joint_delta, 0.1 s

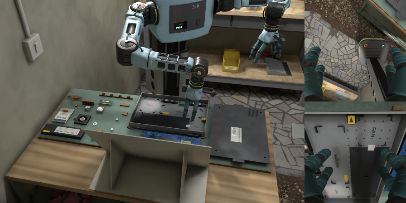R joints 79 36 -89 93 80 -92 92, 487 -152 82, -7 -11 -99, 83 -56 0, 83, tips 19 -49 131, 19 51 131, -19 50 131, -19 -51 131. L joints 96 71 -86 121 -84 97 -39, 415 270 218, 0 0 -100, 0 -100 0, 112, tips 19 66 131, 19 -66 131, -19 -66 131, -19 66 131. Torso joints 738. Base. Camera 1407 -665 925, -75 27 -60, 36 93 -3

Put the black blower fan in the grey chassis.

R490644510616497510472477t500513500i500488500m500488500r500512500
